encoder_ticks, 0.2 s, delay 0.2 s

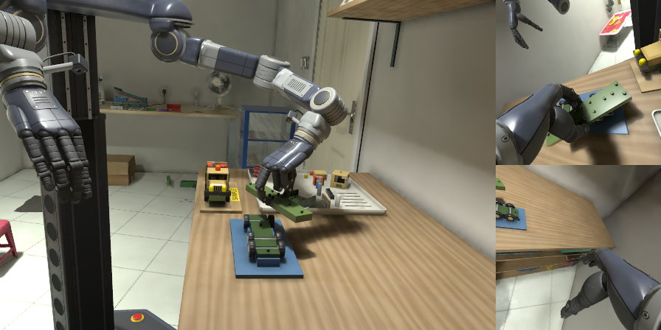R joints 80 40 -66 128 40 -98 16, 401 -287 202, 0 0 -100, 100 0 0, 96, tips 15 -12 123, 21 106 124, 4 106 125, -13 107 122, -28 104 102. L joints 31 77 -96 55 120 -79 -96, 521 135 99, 0 0 -100, 40 91 0, 38, tips 16 -20 124, 24 -73 125, 7 -73 125, -10 -42 56, -22 -42 51. Torso joints 632. Base. Camera 928 -538 387, -57 78 -27, 80 60 6
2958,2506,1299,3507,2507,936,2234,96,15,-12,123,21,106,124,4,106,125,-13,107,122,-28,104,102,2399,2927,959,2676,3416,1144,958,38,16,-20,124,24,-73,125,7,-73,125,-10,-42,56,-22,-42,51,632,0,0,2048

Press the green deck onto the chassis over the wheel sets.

2958,2506,1299,3509,2507,935,2235,96,15,-12,123,21,106,124,4,106,125,-13,107,122,-28,104,102,2194,2915,961,2473,3411,1022,741,23,19,-61,109,22,-51,119,5,-52,117,-10,-42,56,-21,-41,51,632,0,0,2048
